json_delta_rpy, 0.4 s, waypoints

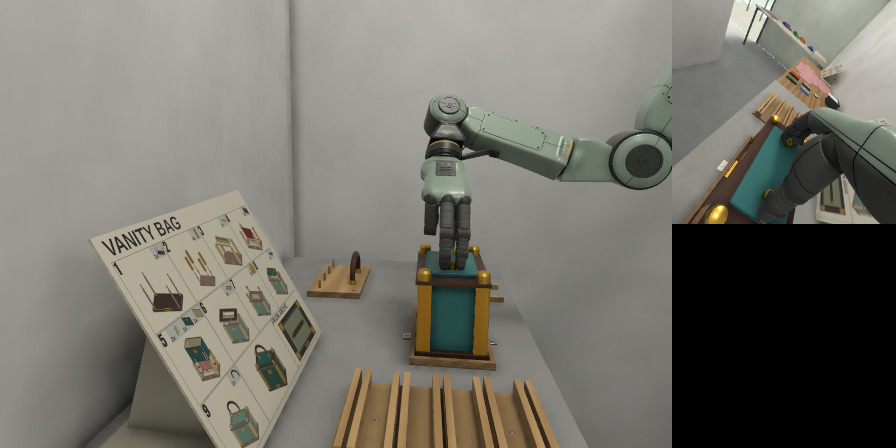R 582 106 162, 3 1 -100, -2 100 1, 102, tips 19 -6 149, 32 114 150, 6 117 150, -14 51 67. Base. Camera 616 1001 373, 18 -97 -18, -98 -19 -1

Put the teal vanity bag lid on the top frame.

{"arm": {"position": {"x": -0.3, "y": 0.4, "z": 0.0}, "rotation": {"roll": -0.1, "pitch": 0.0, "yaw": 0.0}, "grip": 0.98, "thumb": {"thumb_x": 0.0, "thumb_y": -5.5, "thumb_z": -1.5}, "index": {"index_x": -2.0, "index_y": 7.2, "index_z": 0.2}, "middle": {"middle_x": 2.1, "middle_y": 8.0, "middle_z": -0.1}, "ring": {"ring_x": 0.0, "ring_y": -2.2, "ring_z": 8.3}}, "base": {"forward": 0.1, "left": 0.0, "turn_left": 0.0}}
